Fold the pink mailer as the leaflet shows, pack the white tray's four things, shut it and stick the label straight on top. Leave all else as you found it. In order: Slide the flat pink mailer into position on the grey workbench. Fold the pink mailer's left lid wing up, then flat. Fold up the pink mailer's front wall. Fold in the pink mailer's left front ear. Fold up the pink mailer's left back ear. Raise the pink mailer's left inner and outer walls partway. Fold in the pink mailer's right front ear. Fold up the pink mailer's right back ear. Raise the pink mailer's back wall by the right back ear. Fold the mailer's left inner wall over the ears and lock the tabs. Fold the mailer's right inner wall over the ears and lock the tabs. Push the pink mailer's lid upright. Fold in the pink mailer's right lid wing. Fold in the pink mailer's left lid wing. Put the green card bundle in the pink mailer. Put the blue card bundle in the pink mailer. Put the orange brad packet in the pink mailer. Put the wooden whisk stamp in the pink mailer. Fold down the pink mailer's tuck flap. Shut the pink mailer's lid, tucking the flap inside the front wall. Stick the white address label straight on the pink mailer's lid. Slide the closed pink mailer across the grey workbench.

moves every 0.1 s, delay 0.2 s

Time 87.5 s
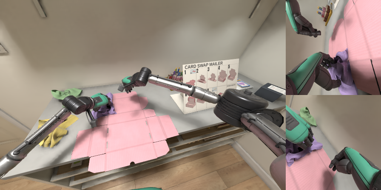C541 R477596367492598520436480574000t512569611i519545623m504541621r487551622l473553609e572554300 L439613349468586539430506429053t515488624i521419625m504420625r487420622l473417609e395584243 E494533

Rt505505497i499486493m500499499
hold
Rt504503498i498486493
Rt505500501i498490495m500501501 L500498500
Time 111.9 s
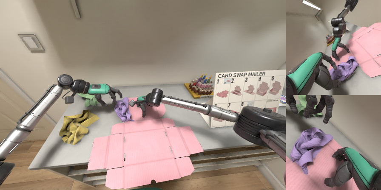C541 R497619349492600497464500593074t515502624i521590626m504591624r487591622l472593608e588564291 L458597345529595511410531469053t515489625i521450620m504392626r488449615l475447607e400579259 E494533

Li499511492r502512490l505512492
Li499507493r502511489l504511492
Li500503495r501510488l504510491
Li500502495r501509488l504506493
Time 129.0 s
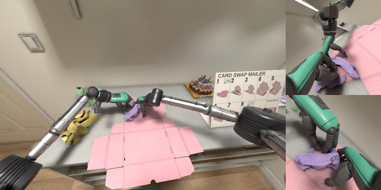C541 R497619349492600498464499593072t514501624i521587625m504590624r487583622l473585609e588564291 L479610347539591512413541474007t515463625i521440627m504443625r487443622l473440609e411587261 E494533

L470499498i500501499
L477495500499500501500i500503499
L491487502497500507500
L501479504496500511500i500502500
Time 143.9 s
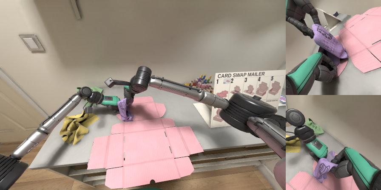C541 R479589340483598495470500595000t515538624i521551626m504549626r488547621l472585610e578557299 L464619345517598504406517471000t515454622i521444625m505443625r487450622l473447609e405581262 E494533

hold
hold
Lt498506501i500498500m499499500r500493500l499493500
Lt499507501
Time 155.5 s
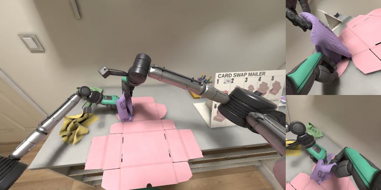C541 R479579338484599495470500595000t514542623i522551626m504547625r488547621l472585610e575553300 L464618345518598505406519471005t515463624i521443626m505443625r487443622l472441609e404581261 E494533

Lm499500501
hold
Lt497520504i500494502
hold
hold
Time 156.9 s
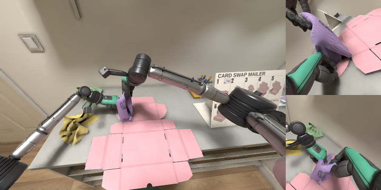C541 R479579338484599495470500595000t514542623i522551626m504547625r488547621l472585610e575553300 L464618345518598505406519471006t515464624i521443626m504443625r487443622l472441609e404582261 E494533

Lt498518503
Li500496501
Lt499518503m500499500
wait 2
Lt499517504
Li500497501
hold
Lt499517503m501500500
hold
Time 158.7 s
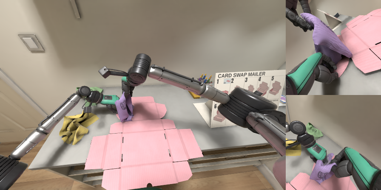C541 R479579338484599495470500595000t514542623i522551626m504547625r488547621l472585610e575553300 L464617345518598505406519471007t515465625i521443625m505443625r487443622l472441609e404581261 E494533

Lt500511503
hold
Lt501510503i499499502
Lt501510502
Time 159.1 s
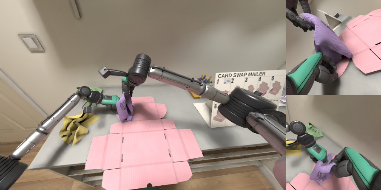C541 R479579338484599495470500595000t514542623i522551626m504547625r488547621l472585610e575553300 L464618345519598505406519471007t515465624i521443625m503443625r487443622l472441609e404582261 E494533

Lt501510502m501500500
Lt501509502
Ri496473486 Li500499500
hold
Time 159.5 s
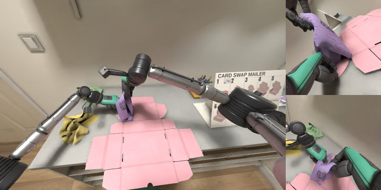C541 R479579339483599495470500595000t514543623i522551626m504547625r488547621l472585610e575553300 L464618345519598505406519471006t514464624i521443627m504443625r487443622l472441609e404582261 E494533

Lt501509502i500499499
hold
Lt502509502
Li500501500m499500501
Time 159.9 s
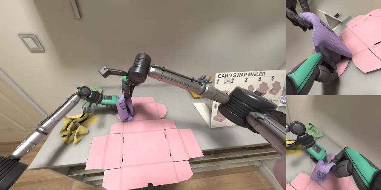C541 R479579339484599495470500595000t514543623i522551626m504547625r488547621l472585610e576553300 L464618345519598505406519471006t515463624i521442626m504443625r487443622l472441609e404582261 E494533

hold
Li500502500
hold
Li500503500m500499500
Li500503499
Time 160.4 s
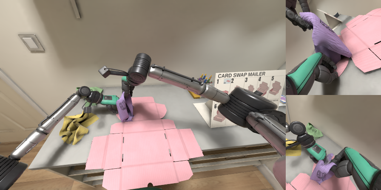C541 R479579338484599495470500595000t514543623i522551626m504547625r488547621l472585610e576553300 L464618345518598505406519471006t515463624i521442626m503443626r487443622l472441609e404581261 E494533

hold
Li500503499
Lm501500499
Lt501509503i500504499
hold
Li499505499
hold
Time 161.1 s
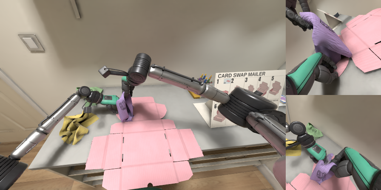C541 R479579338484599495470500595000t514543623i522551626m504547625r488547621l472585610e576553300 L464618345518598505406519471006t516463624i522441626m504443625r487443622l472441609e404581261 E494533

hold
Lt501510502i499505498
hold
Li500505499m499500501
hold
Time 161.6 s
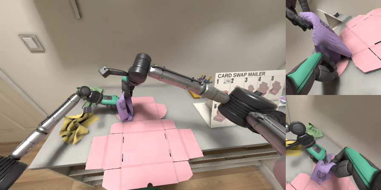C541 R479579339483599495470500595000t514543623i522551626m504547625r488547621l472585610e576553300 L464618345518598505406518471004t515462624i520444625m504443625r487443622l472441609e404581261 E494533

Lt500512503
Li500501499
R499501501 Li500501500m500499500
R497509496500499498500 Lt499512502i501500500
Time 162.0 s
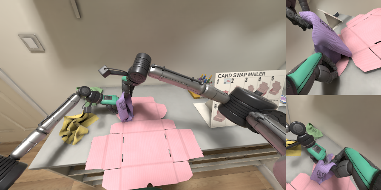C541 R479579338483599495470500595000t514543623i522551626m504547625r488547621l472585610e576553300 L464618345518598505406518471002t516462624i521446625m504443625r487443622l472441609e404581261 E494533

R496516491500498497500e499502500 Lt499513502i500499500
R495520488501496497500 Lt499514503i500499500
R493521485501492497500 Lt499515503i500498500
R491523480501486496500 Li500498501
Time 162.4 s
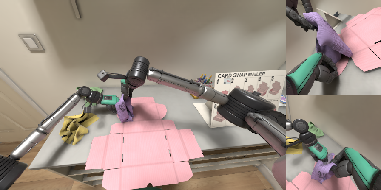C541 R478583336486599496469500595000t515543623i522551626m504546625r488547621l472585610e575554300 L463618345517598505406518471002t516461623i521446625m504443625r487443622l472441609e404581261 E494533

R490524476501482496500 Lm501500500
R489524475501481496500 Lt499516504i500497501
R488524476501481497500
R487525478502481496500 Li501496501
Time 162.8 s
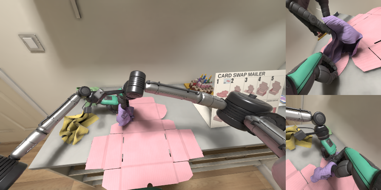C541 R474591326492600496450499586000t515543622i522551626m504547625r488547621l472585610e575558299 L463618345517598505406518471002t516461623i521446625m504443625r487443622l472441609e404581261 E494533

R487524480502481496500t506535479 Lt499517504
R487523483503483496500e493503501 Li501496502
R489519487502486497500 Lt498518505i500496502m499499501
R494510494 Lt498519505i500495502
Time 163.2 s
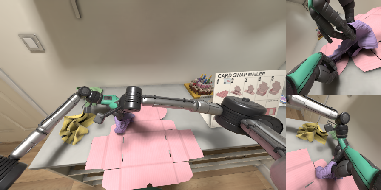C541 R469601317498600499428500570000t515544622i522551626m504547625r488547621l472585610e573561299 L463618345517598505406518471001t516460623i521445625m505444625r487443622l472441609e404581261 E494533

R498504498 Lm499498501
Lt498521504m500497501
Lt498522503m500497501
L501521498i500498500
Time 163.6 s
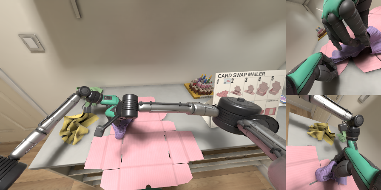C541 R468605314501600501422500563000t514544622i522551626m504547625r488547621l472585610e572561299 L463618345517598505406518471001t516459624i521442626m504445625r487443622l472441609e404581261 E494533

L500515498t498522503
L499508498t498522503i500498500m500497501
L499503499t498522503i500498500
L498497499i500499500
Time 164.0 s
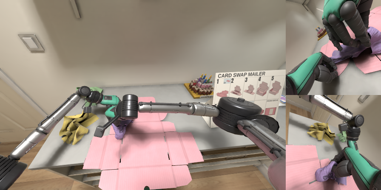C541 R468605314500600501422500563000t514544622i522551626m504547625r488547621l472585610e572561299 L463618344517598504406517471003t515461624i521442626m504444625r487443622l472441609e404581260 E494533

L497488500t499506501i500501500
L495479502t501492499i500502500
L496475503t501485498m500501499
L497474506500499500500t501487498m500502499
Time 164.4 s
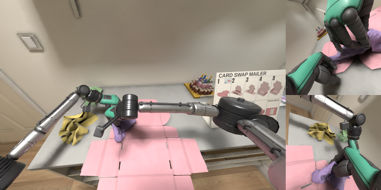C541 R468604313500600500422500563000t514544622i522551626m504547625r488547621l472585610e572561298 L463614344517599504406517471022t514479627i521441626m504441626r487443622l472441609e403580260 E494533

L502476511500495501500
L507479517500491503500
L514485523499487504500
L517489527499484504500
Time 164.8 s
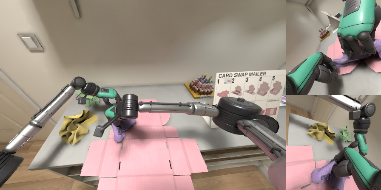C541 R468604313500600500422500563000t514544622i522551626m504547625r488547621l472585610e572561298 L462604347515599504407516466007t515464625i521443626m504443625r487443622l472441609e404576264 E494533

L517492525499485504500
L514494520500488504500
L508497511500493502500
hold
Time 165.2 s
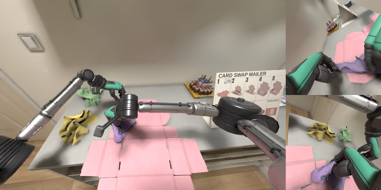C541 R467605313500600500422500563000t514544622i522551626m504547625r488547621l472585610e572561298 L468600358509600505415510448006t515464625i521443626m504443625r487443622l472441609e410573272 E494533

hold
hold
R500500500
L500500499
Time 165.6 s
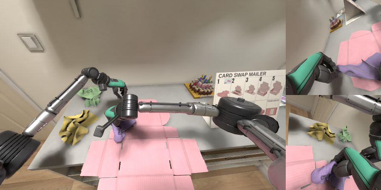C541 R468605313500600500422500563000t514544622i522551626m504547625r488547621l472585610e572561298 L470599360507600505417509445006t515464625i521443626m504443625r487443622l472441609e410573272 E494533

L500499498
L500499498
hold
hold
L512504497499501502500
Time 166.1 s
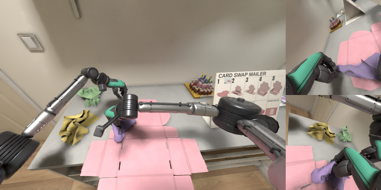C541 R467605313500600500422500563000t514544622i522551626m504547625r488547621l472585610e572561298 L470599359507600505417509445006t515464625i521443626m504443625r487443622l472441609e410573272 E494533

L524509494498502503500
L534512491498503504500
L537514490498504504500
L535515491498504503500
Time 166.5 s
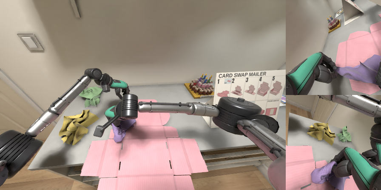C541 R467605313500600500422500563000t514544622i522551626m504547625r488547621l472585610e572561298 L476602357505600503416506446006t515464625i521443626m504443625r487443622l472441609e414574274 E494533

L528516493498502503500e514501506
L518516495499501502500
L509515497
L503516498
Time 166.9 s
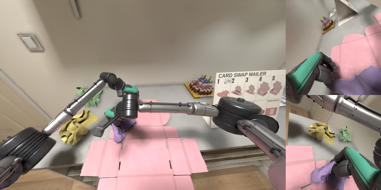C541 R467605313500600500422500563000t514544622i522551626m504547625r488547621l472585610e572561298 L489608354500600500413500450006t515464625i521443626m504443625r487443622l472441609e420575276 E494533

L501517498
L501517498
L501517499
L501517499
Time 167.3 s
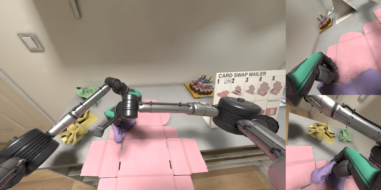C541 R467605313500600500422500563000t514544622i522551626m504547625r488547621l472585610e572561298 L490615353500600500413500450006t515464625i521443626m504443625r487443622l472441609e421577275 E494533

L501518498
L500514498t501500500
hold
L500515499t502500500
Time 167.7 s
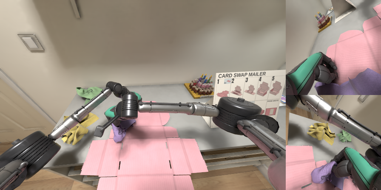C541 R467605314500600500422500563000t514544622i522551626m504547625r488547621l472585610e572561299 L491618354500600501413501450005t514463624i521443626m504443625r487443622l472441609e422578275 E494533

hold
R500500503 L500514500t503499500
R501500509 L500514506
R501500517 L501514514
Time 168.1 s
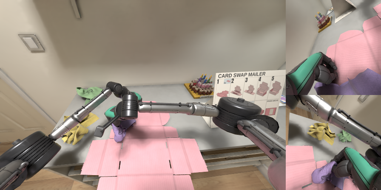C541 R468605314500600500422500563000t514544622i522551626m504547625r488547621l472585610e572561299 L491618354500600501413501450006t514464624i521444625m504443625r487443622l472441609e422578275 E494533

R502500523 L501514520
R503501524 L501515523499500500500t497494499
R503501525 L501515524t493491498
R502501523 L500515523t491490498
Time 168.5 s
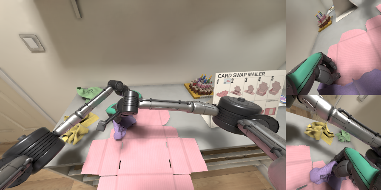C541 R468605320501600500422500563000t514544622i522550626m504547625r488547621l472585610e573560300 L492618359499600500413500450012t523470626i521443626m504443625r487443622l472441609e427575280 E494533

R501500516 L499514516t490489498
Lt488490498
R500501503 Lt488490497
L498514502t489493497
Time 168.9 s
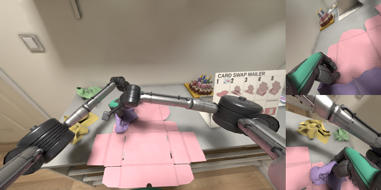C541 R468604326500600500422500563000t514544622i522550626m504547625r488547621l472585610e572560300 L492618366499600499413499450007t521464625i521443626m504443625r487443622l472441609e432572283 E494533

Lt490495497
Lt498500500
Lt504505502m500498501
Lt505506502i499495501
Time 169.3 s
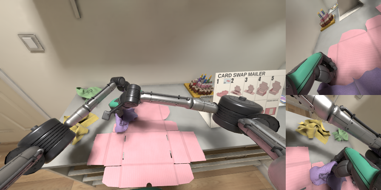C541 R468605326500600500422500563000t514544622i522550626m504547625r488547621l472585610e572560299 L493619366501600500413501450000t509457622i521447624m504445624r487443622l472441609e432572282 E494533

Lt506506502i499494502
Lt506507502m500497502
Lt507508503i500493503
Lt507509503
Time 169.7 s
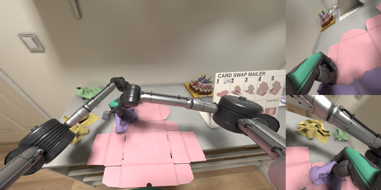C541 R468605326500600500422500563000t514544622i522550626m504547625r488547621l472585610e572560299 L493619366501600501413501450000t512458623i520446624m504444624r487443622l472441609e432572282 E494533

Lt507510503i500492503m499496502
Lt508511503i500491503
Lt508512503i501490503
Lt508513503
Li501489503
Lt508514504m500496503
Lt509515504i501488503
Lt509516504m500495503
Lt509517504i500487503
Lt509518504
Li500487503
R497504498502501502500 L497514497t510519503m499494502
R492510494505503505500 L497515496t510520503i501487503
